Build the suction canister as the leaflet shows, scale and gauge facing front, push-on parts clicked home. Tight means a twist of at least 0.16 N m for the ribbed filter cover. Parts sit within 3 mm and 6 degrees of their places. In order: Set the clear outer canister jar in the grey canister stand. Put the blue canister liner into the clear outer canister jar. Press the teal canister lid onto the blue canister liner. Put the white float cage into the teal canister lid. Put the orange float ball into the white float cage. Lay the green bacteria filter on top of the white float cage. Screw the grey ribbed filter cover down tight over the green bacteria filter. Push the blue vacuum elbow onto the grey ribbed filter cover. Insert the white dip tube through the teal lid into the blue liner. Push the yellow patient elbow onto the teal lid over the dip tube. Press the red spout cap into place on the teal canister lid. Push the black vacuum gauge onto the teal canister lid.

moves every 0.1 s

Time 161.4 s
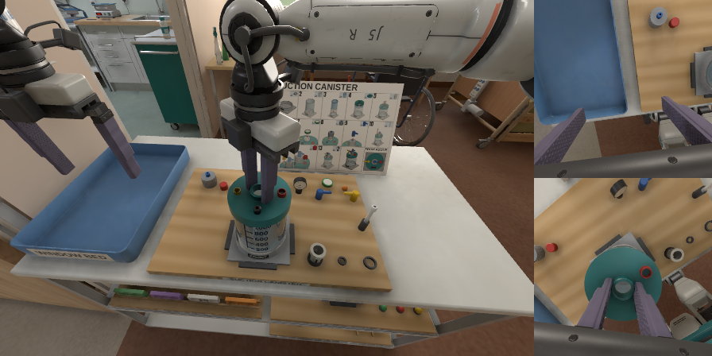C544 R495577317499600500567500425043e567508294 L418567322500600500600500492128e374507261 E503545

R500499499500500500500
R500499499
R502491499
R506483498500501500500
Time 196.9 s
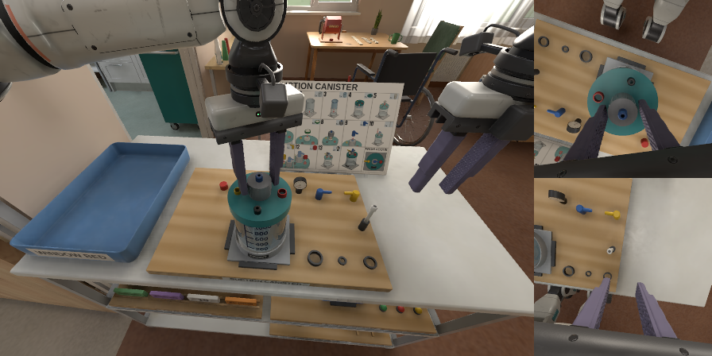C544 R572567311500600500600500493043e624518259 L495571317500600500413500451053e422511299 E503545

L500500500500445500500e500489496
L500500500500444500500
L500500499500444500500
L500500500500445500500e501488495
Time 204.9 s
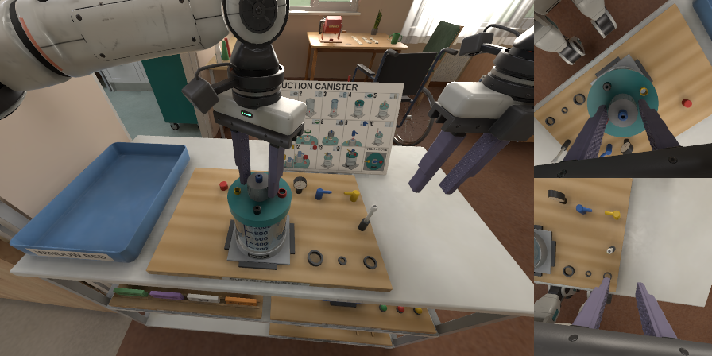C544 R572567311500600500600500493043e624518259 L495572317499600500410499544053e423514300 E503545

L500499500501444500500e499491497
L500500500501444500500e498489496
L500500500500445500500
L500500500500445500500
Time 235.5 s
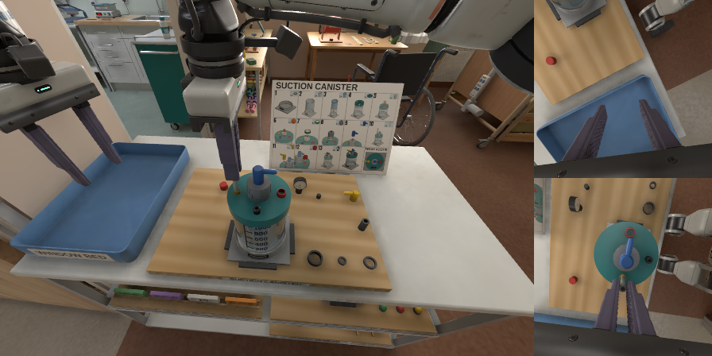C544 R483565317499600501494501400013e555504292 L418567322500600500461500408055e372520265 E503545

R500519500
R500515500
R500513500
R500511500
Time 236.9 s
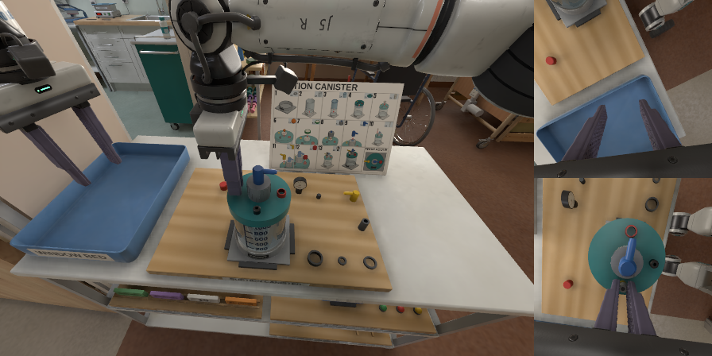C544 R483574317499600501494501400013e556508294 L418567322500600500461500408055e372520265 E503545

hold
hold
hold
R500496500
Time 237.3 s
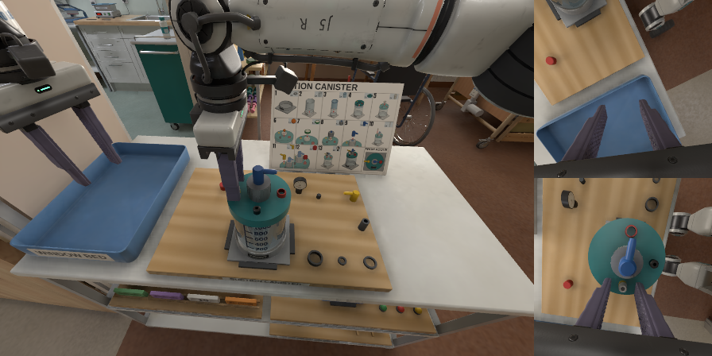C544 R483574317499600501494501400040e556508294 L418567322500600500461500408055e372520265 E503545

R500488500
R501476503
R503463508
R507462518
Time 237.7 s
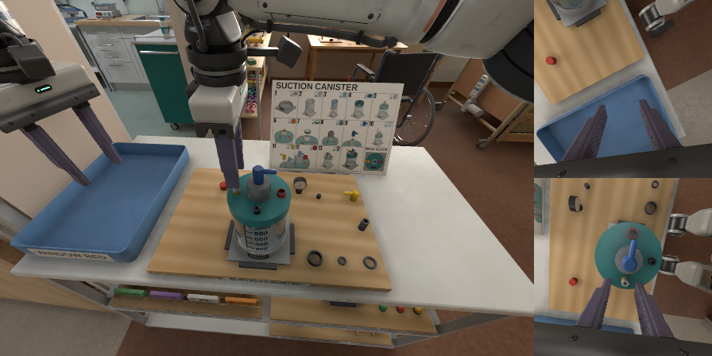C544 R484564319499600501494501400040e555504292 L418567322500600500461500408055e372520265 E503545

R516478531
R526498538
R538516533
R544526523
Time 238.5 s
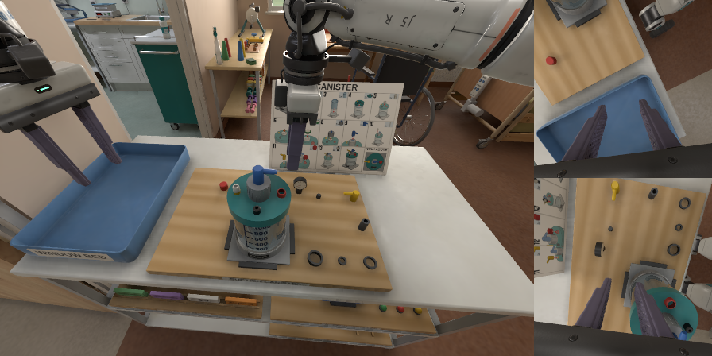C544 R515575338499600501494501400040e577513293 L418567322500600500461500408055e372520265 E503545

R547532510e532514494
R547532510
R547532509
R547532509
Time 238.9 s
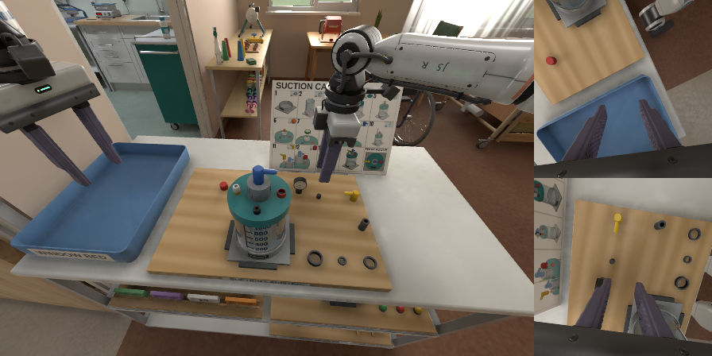C544 R536589342500600500494500400040e591520290 L418567322500600500461500408055e372520265 E503545

R547532509
R546531509
R543529508
R537525508500500500500
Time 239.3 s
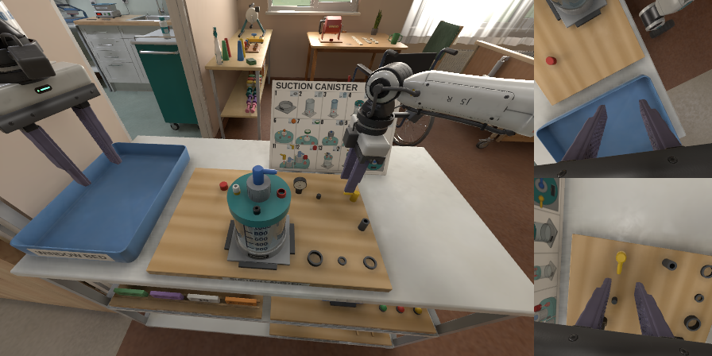C544 R556603346500600500494500400040e601527286 L418567322500600500461500408055e372520265 E503545

R527518506
R516511503
R506504501
R501501500
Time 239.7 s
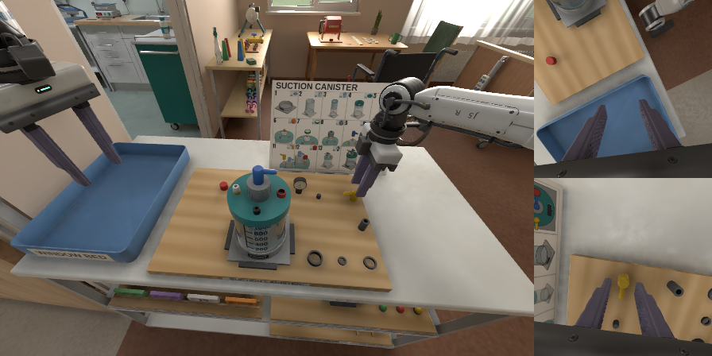C544 R564608348500600500494500400040e604530284 L418567322500600500461500408055e372520265 E503545

hold
hold
R500509500
R500518500
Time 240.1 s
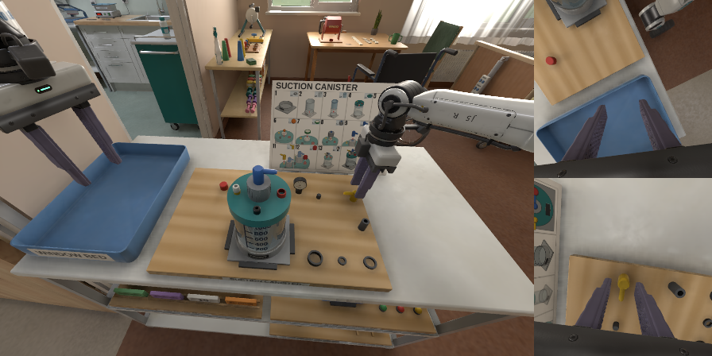C544 R564611348500600500494500400040e604531285 L418567322500600500461500408055e372520265 E503545

R501522500
R501519500
R500511500
hold
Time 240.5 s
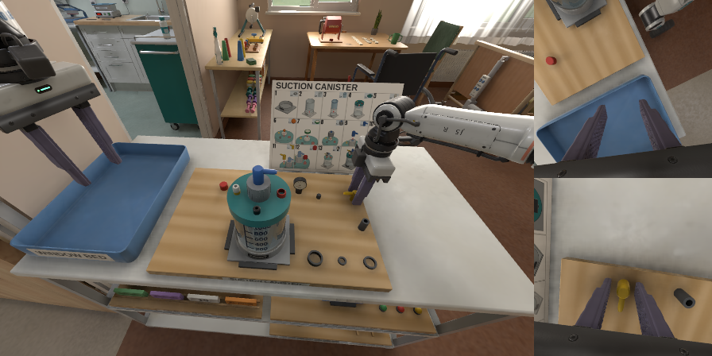C544 R564617348500600500494500400040e603535285 L418567322500600500461500408055e372520265 E503545

R499500500
hold
R500500500500500500460
hold
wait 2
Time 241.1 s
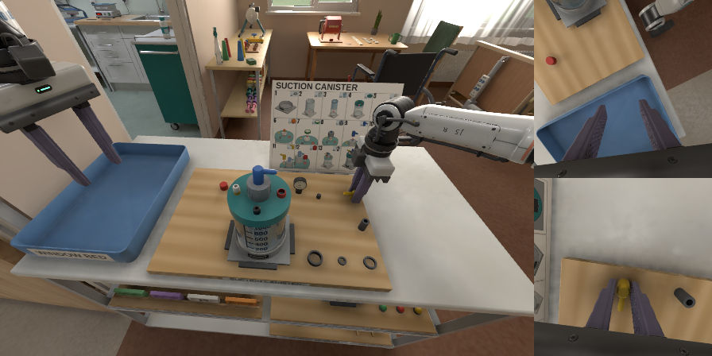C544 R564617348500600500494500400020e603535285 L418567322500600500461500408055e372520265 E503545

hold
hold
R500499500
R499491500e498492502
R496481499
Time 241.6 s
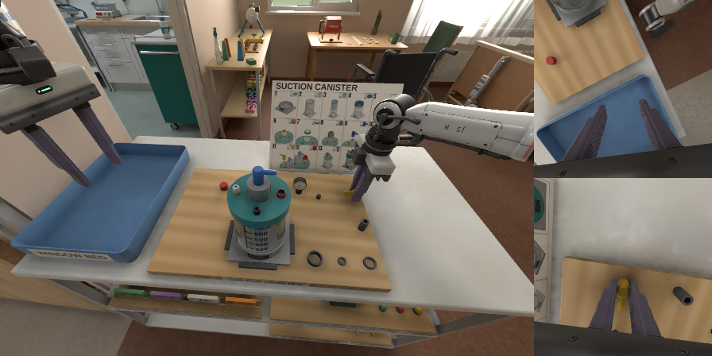C544 R564615348500600500494500400020e603534285 L418567322500600500461500408055e372520265 E503545

R483472497
R469468494
R457466492
R452467490
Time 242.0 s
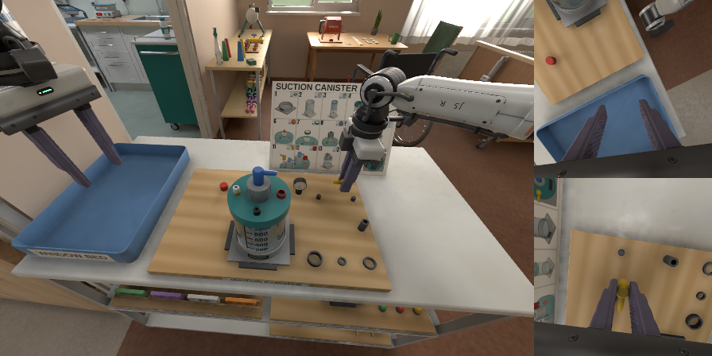C544 R549601345500600500494500400020e599527287 L418567322500600500461500408055e372520265 E503545

R450468490
R449468490499500500500
R449468490
R449468490
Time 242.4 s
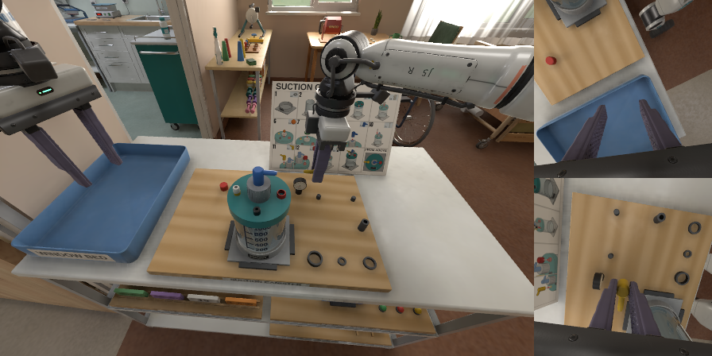C544 R527587340500600499494500400020e587521292 L418567322500600500461500408055e372520265 E503545

R450468490e464480506
R450468490
R449468490
R449468489
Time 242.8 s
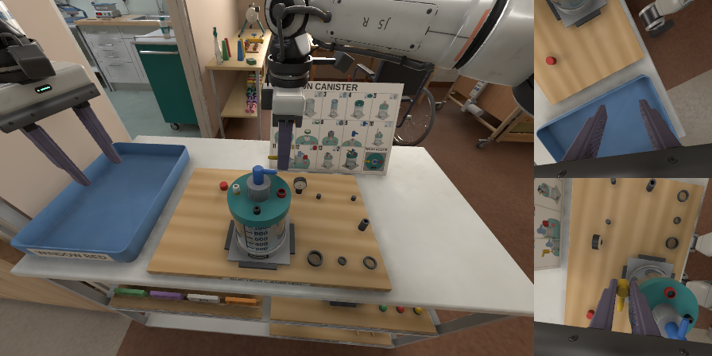C544 R505572336500600499494499400020e569512295 L418567322500600500461500408055e372520265 E503545

R450470485
R453473479
R462483468
R473493461
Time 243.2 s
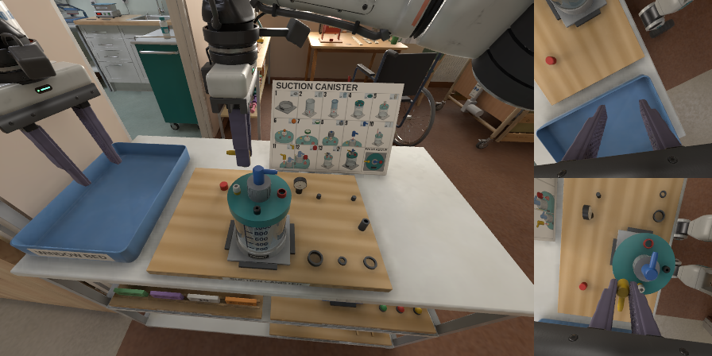C544 R486563324501600500494500400020e554506293 L418567322500600500461500408055e373520265 E503545

R485504469
R493510482 L500500500
R498509493
hold
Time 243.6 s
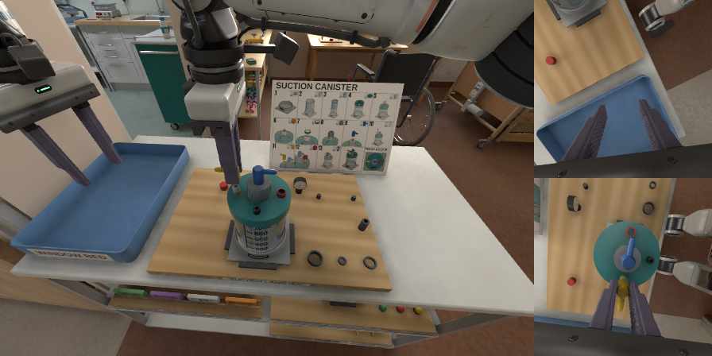C544 R483566317500600500494500400020e554506293 L418567322500600500461500408055e372520265 E503545

hold
hold
R500506500
R500513499501499500500
R500514499
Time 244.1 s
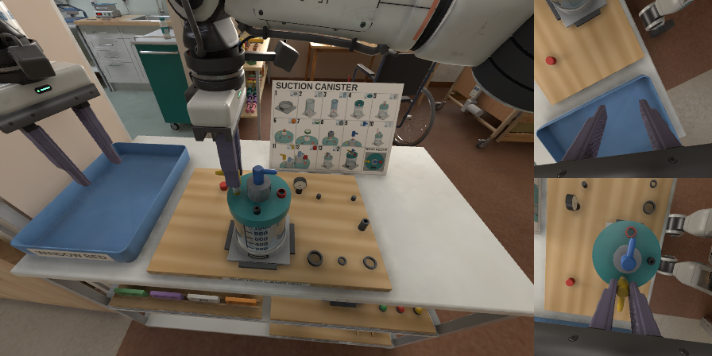C544 R483569317500600500494500400020e554507294 L418567322500600500461500408055e372520265 E503545

R500512500
R500511500
R500510500
R500509500
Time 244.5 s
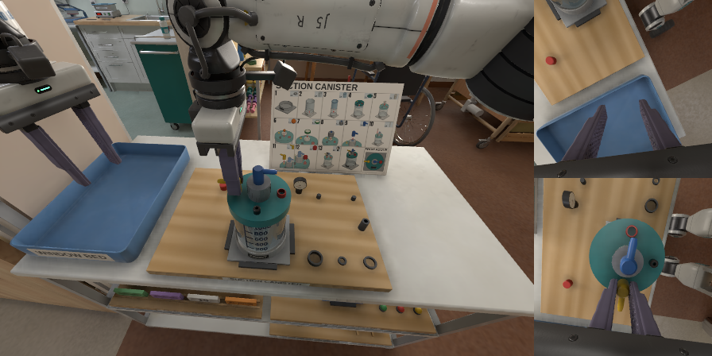C544 R483573317500600500494500400020e555509294 L418567322500600500461500408055e372520265 E503545

R500509500
R500510500
R500513500
R500516500
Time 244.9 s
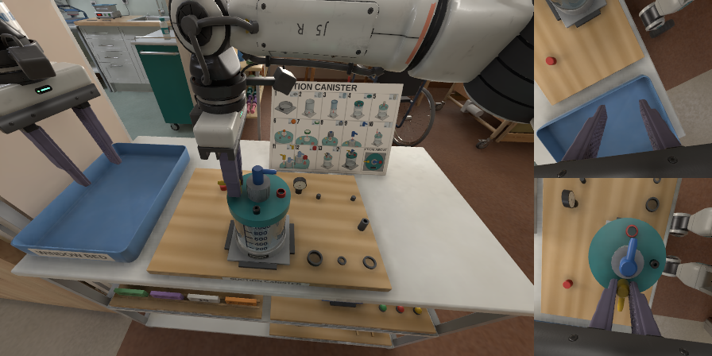C544 R483575318500600501494501400020e555510295 L418567322500600500461500408055e372520266 E503545

R500518500
R500519500
hold
R501514500
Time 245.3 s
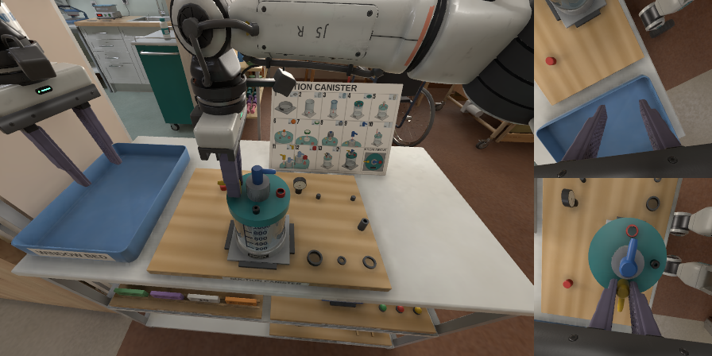C544 R483575318499600501494501400020e555510295 L417567322500600500461500408055e372520266 E503545

R501508500
R501504500
R501500499
R501499499499501499500
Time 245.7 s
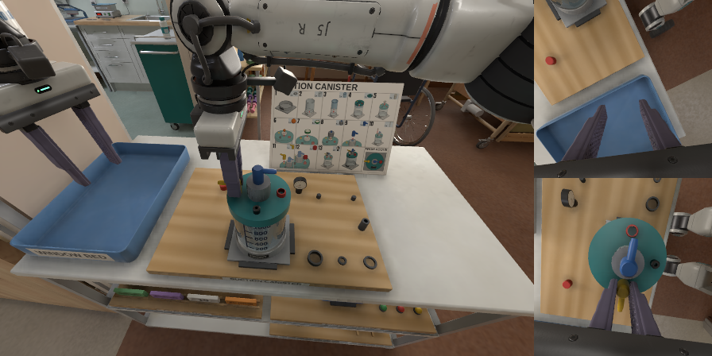C544 R483574317499600501494501400020e556510295 L418567322500600500461500408055e372520265 E503545

hold
hold
hold
R500499500500500500510 L500500500500500500490
R500499500500500500509
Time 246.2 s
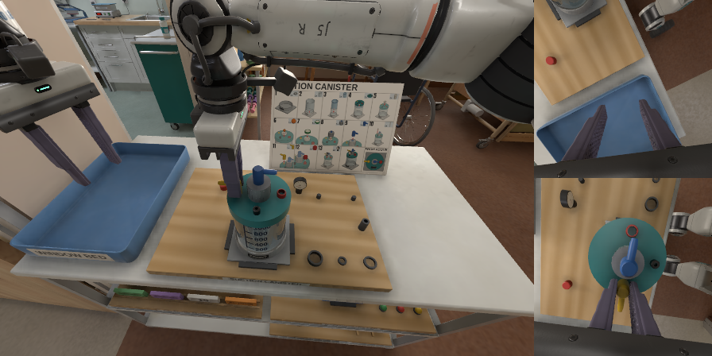C544 R483575317499600500494500400020e556510295 L418567322500600500461500408055e372520265 E503545

hold
hold
hold
hold
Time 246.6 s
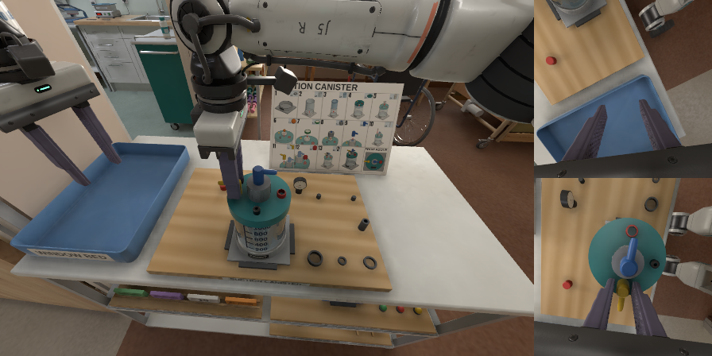C544 R483574317499600500493500400029e555509295 L418567322500600500461500408053e372520265 E503545

hold
hold
R500495500 L504504503
R500486500 L510510508500499500500
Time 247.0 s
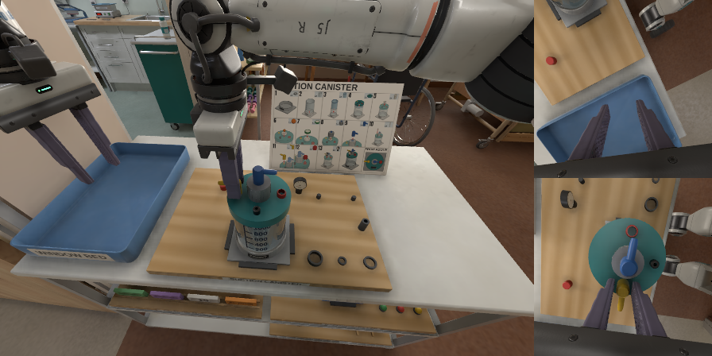C544 R483573317500600500493500400029e555509295 L418567323500600500461500408045e373520266 E503545

R502475500500497500500 L519519516500497501500
R506465499500493500500 L528527523500494501500
R517464498500488500500 L535533528500493500500
R535470498500481499500e529487494 L537535530501492499500
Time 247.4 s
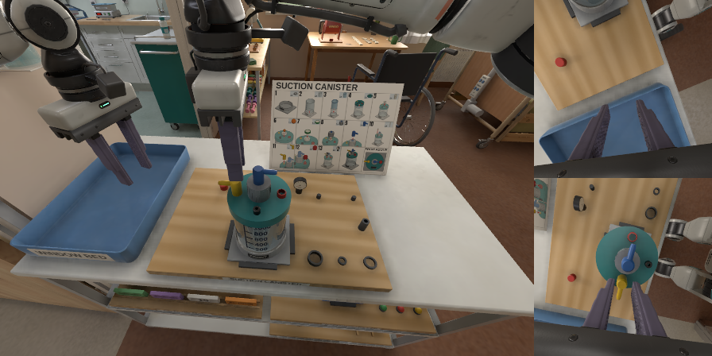C544 R487560317499600501504501400029e558504292 L430578332499600499468499405045e380521277 E503545

R548483496500476499500e544494494 L538536531501491500500
R554497496499474500500 L539536532501490500500
R557506496499472500500 L539536532501490500500e537511531
R557509496499470499500 L538537532501491499500e539511528
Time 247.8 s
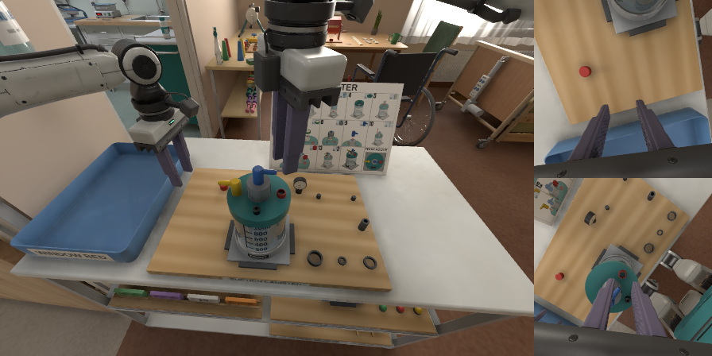C544 R509557315499600500542501409029e579505290 L446594345499600499482499402045e395525291 E503545

R556510495500469499500 L537535531501492499500
R556510495500469499500 L535533529501492500500
R556510496499469499500e545511478 L530527525501494500500
R556510496499469499500e543506473 L521519518501496500500
